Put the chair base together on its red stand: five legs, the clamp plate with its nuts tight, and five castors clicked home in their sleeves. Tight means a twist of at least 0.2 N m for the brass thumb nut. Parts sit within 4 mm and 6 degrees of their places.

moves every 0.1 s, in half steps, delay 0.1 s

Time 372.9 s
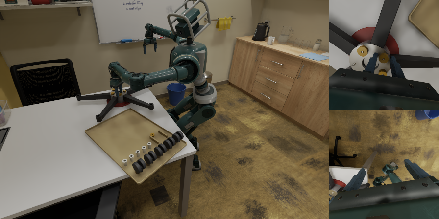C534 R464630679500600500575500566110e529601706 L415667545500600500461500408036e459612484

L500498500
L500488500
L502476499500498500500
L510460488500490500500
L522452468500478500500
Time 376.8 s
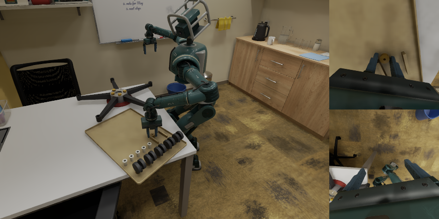C534 R464630679500600500575500566110e529602706 L479683450500600501598500520025e550605441

hold
hold
L500500500500500500495
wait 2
L501486502
L497472506500494500500
L486458525500480500500
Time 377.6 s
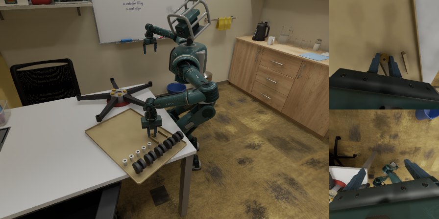C534 R464630679500600500575500566110e529602706 L479682451500600501598500521024e551605441

L470454551499462498500
L454460580499440498500e439512487
L441470603499422498500e410518483
L435474613500412500500
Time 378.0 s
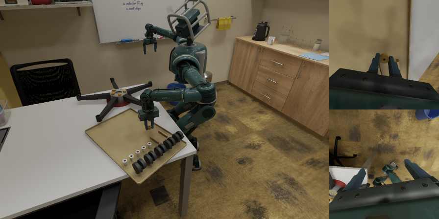C534 R464630679500600500575500566110e529602706 L472673463500600500586500551024e540607439

L434476616502410499500
L433476618502408499500
L431476619500406500500
L429474620500404500500
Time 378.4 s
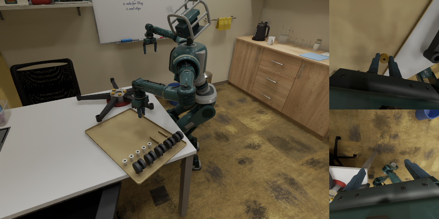C534 R464630679500600500575500566110e529602706 L458668488500600500537500593024e512609440

L430476622500404500500e358500551
L430476622500404500500e363494566
L430474622500404500500e375492576
L432474621501404502500e388492588
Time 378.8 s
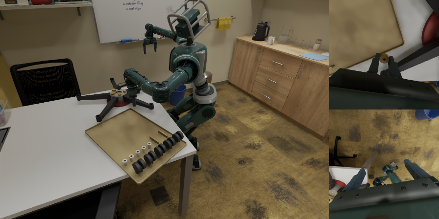C534 R464630679500600500575500566110e529602706 L444663513500600499470501595024e483609454

L430476622501404502500e399490595
L429476620501406502500e409486606
L429478620501406502500
L429482623501404502500
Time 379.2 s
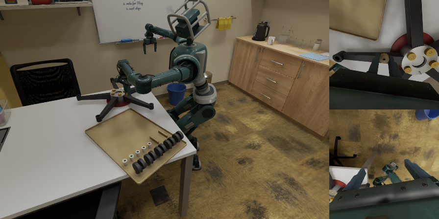C534 R464630679500600500575500566110e529602706 L428658542501600500412501548024e464606476

L429488620501404502500
L437502605501416502500
L448516586499432503500
L465526554499456503500
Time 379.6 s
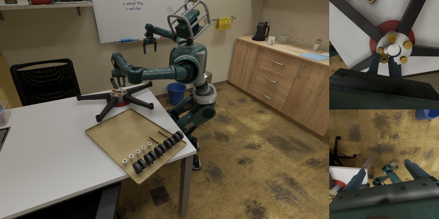C534 R464630679500600500575500566110e529602706 L417657563501600500400501495024e454606500

L482528525501478502500
L491520505
L497510499501498502500
hold
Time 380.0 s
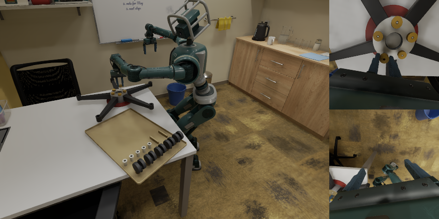C534 R464630679500600500575500566110e529602706 L413662568500600500402500480024e453608504

hold
hold
L500508500
L501514502
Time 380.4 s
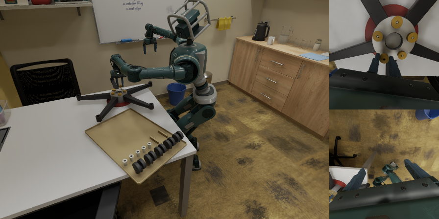C534 R464630679500600500575500566110e529602706 L413662568500600500402500480024e453609504

L501518502
L500516500
hold
L500504500
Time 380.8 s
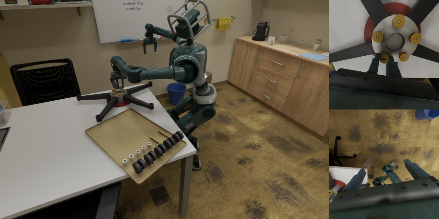C534 R464630679500600500575500566110e529602706 L413666568500600500402500480024e453610504

L500500500
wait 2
L500506500500548500500e500496500
L500512500500598500500
L500512500500622500500
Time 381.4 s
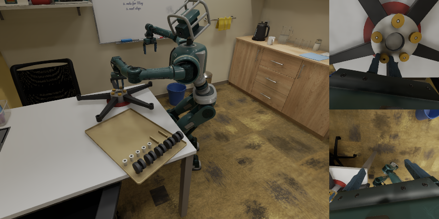C534 R464630679500600500575500566110e529602706 L414666568500600500400500503024e453610504

L498508501500624500500e500500500
L498508501500626500500e500496500
L498508501500624500500e500498500
L497508499500624500500
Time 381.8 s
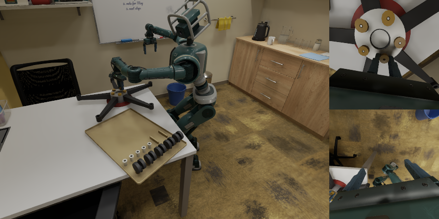C534 R464630679500600500575500566110e529602706 L414667568500600500439500579024e453610504

L496508502500626500500
L496508502500626500500
L496508502500624500500e499496503
L496508502500624500500
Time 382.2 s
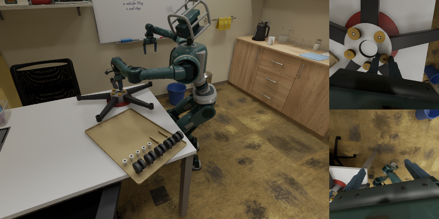C534 R464630679500600500575500566110e529602706 L414667568500600500524500597024e453610504

L496508502500626500500
L496508502500626500500
L496508502501624502500e500502500
L497508504501624502500e500500500
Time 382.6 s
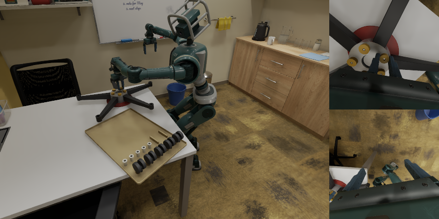C534 R464630679500600500575500566110e529602706 L414667568501600500591500542024e453610504

L497508504500626500500e498498505
L497508504500626500500e498500505
L497508504500624500500e502502499
L497508504501624502500e500504500
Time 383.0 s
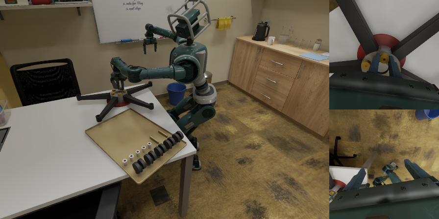C534 R464630679500600500575500566110e529602706 L414667568500600500584499445024e453609504

L499508503501626502500e498500501
L499508503500626500500
L499508503500626500500
L499508503500624500500
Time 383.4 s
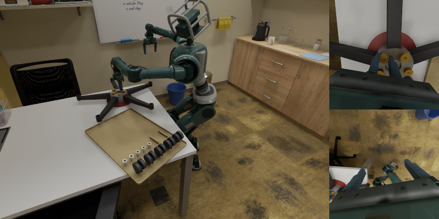C534 R464630679500600500575500566110e529602706 L413667568500600500520500402024e453609504

L499508503500608500510e500500500
L499504503500526500508
L500496500500434500500
L500492500502384499500
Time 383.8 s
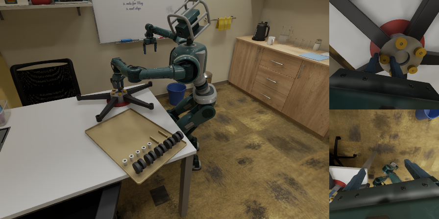C534 R464630679500600500575500566110e529602706 L413668568500600500477500403032e453609504

L500496500502376499500e499494498
L500500500500376500500
L500500500500376500500
L500500500500374500500
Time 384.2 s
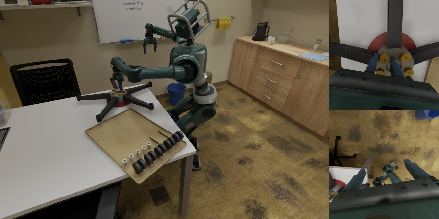C534 R464630679500600500575500566110e529602706 L413667568500600500561500421032e453609504

L500500500500374500500
L500500500500376500500e501496497
L500502500500376500500
L500500500500376500500
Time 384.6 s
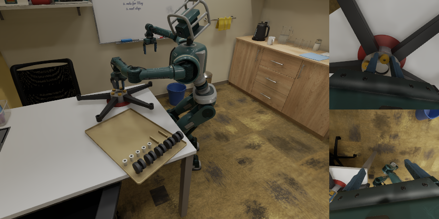C534 R464630679500600500575500566110e529602706 L413667568500600500600500498032e453609504

L500500500500376500500
L500500500500376500500e500496500
L500500500500374500500
L500500500500374500500
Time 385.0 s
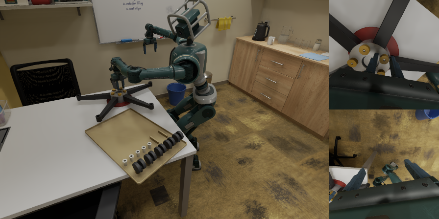C534 R464630679500600500575500566110e529602706 L413667568500600500564500577032e453609504

L500500500502376499500
L500500500502376499500e498498501
L500500500500376500500
L500500500500376500500
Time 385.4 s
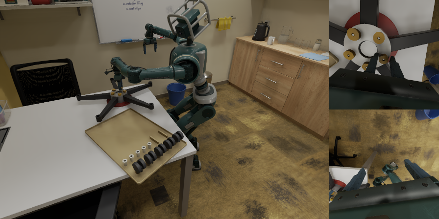C534 R464630679500600500575500566110e529602706 L413667568500600500479500598032e453610504

L500500500500376500500
L499500498500374500500e501494497
L500500500500376500500
L500500500500376500500
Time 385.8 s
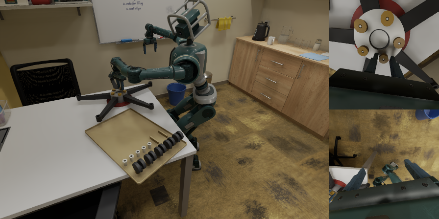C534 R464630679500600500575500566110e529602706 L413667568500600500411500545032e453609504

L500502500500392500487
L500500500500474500500
L502500499500566500500e502496495
L497500499501614502500
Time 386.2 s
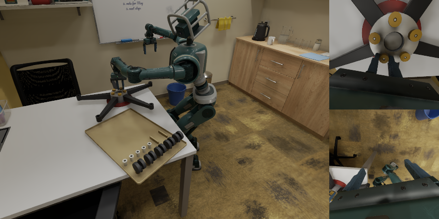C534 R464630679500600500575500566110e529602706 L414667568501600500400501503025e453610504

L497500499501624502500
L497500499500626500494e500496500
L497500499500626500500
L496500500501626502500
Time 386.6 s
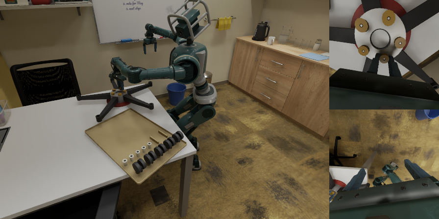C534 R464630679500600500575500566110e529602706 L414667568501600500439500579025e453610504

L496500500501628502500e501498497
L496500500501628502500
L496500502501626502500
L496500502501626502500e497496504
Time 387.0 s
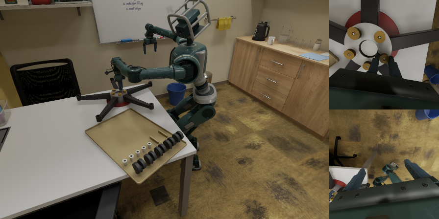C534 R464630679500600500575500566110e529602706 L414667568501600500524500597025e453610504

L495500503501626502500
L495500503501626502500
L497500504500626500500
L497500504500626500500e499494503
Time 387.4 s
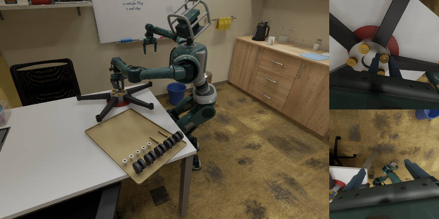C534 R464630679500600500575500566110e529602706 L414667568500600500591500542025e453610504

L497500504500626500500
L497500504503626501500
L497500504502628499500
L498500505500628500500e502498499
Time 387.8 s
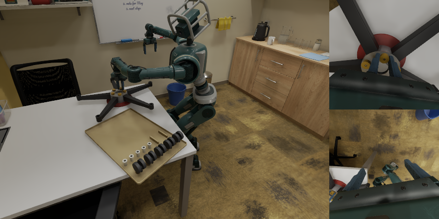C534 R464630679500600500575500566110e529602706 L414667568500600500590500456025e453610504

L500500504500626500500
L499500503500626500500
L499500503502626499500e501498497
L499500503500626500500
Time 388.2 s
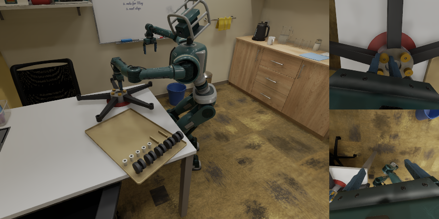C534 R464630679500600500575500566110e529602706 L413667568500600500510500401025e453609504

L499500503500618500500
L501500502500576500500
L501500502500530500500
hold
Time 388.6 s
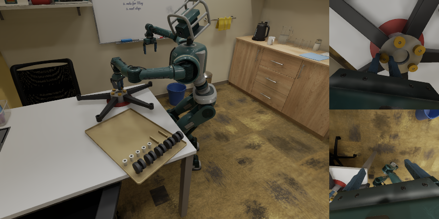C534 R464630679500600500575500566110e529602706 L413667568500600500455500410025e453610504

hold
L500500500500450500510e498492501
L500500500500400500508
L500500500500378500500
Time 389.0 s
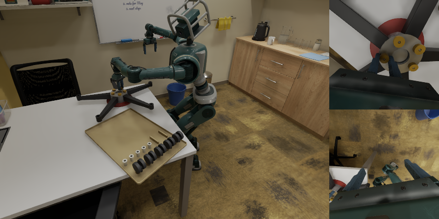C534 R464630679500600500575500566110e529602706 L413667568500600500477500403032e453609504

L500500500500376500500
L500500500500376500500e500500500
L500500500500376500500
L500500500500376500500
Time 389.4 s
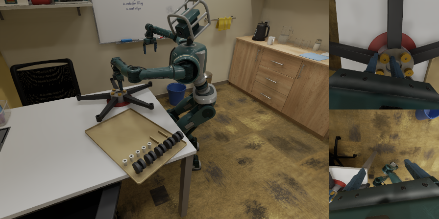C534 R464630679500600500575500566110e529602706 L414667568500600500561500421033e453609504

L500500500500374500500e501498497
L499500498500374500500
L500500500500376500500
L500500500500376500500e501498497
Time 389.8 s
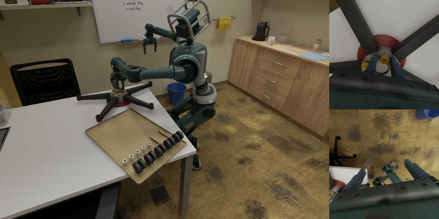C534 R464630679500600500575500566110e529602706 L413667568500600500600500510033e453610504

L500500500500376500500
L500500500500376500500
L500500500500374500500
L500500500500376500500e500498500
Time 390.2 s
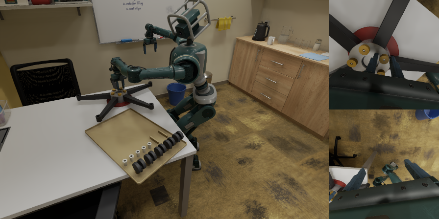C534 R464630679500600500575500566110e529602706 L413667568500600500564500577033e453610504

L500500500500376500500
L500500500500376500500
L500500500500374500500e500500500
L500500500500376500500
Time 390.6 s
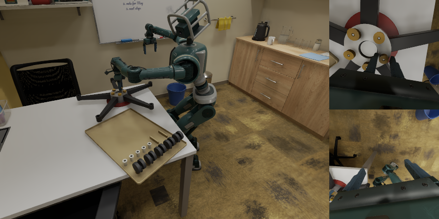C534 R464630679500600500575500566110e529602706 L413667568500600500480500598033e453610504

L500500500500376500500
L500500500500374500500e500498500
L500500500500374500500
L500500500501376502500
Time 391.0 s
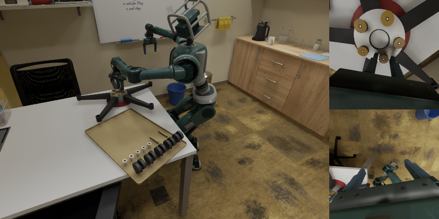C534 R464630679500600500575500566110e529602706 L413667568500600500411500545033e453610504

L500502500501392502487
L500500500500476500500e501496497
L500500500500566500500
L498500501500614500500
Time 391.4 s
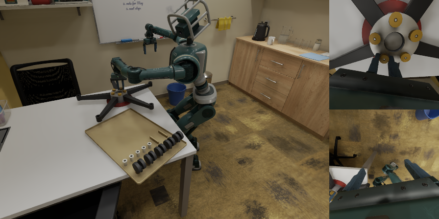C534 R464630679500600500575500566110e529602706 L414667568500600500400500503025e453610504

L498500501500626500500e500494500
L498500501500628500494
L498500501500628500500
L496500502500626500500
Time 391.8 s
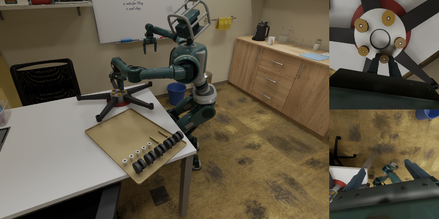C534 R464630679500600500575500566110e529602706 L414667568500600500439500579025e453610504

L496500502500626500500e499496503
L496500502500626500500
L496500502501628502500
L496500502501628502500
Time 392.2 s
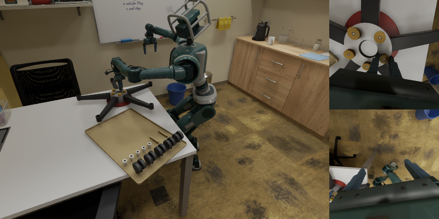C534 R464630679500600500575500566110e529602706 L414667568501600500523500597025e453610504

L496500502501628502500e498496501
L496500502500626500500
L497500504500626500500
L497500504500628500500e502496499
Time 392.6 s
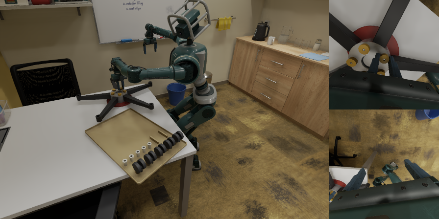C534 R464630679500600500575500566110e529602706 L414667568500600499595500532025e453610504

L497498504503628501500
L497498504502628499500
L497498504500626500500e499496503
L497498504501626502500
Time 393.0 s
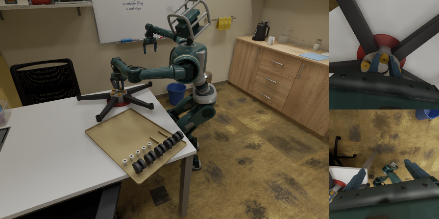C534 R464630679500600500575500566110e529602706 L414668568500600500584499446025e453609504

L499500503501628502500
L499500503500628500500
L499500503500626500500e500496500
L499498503502624499500
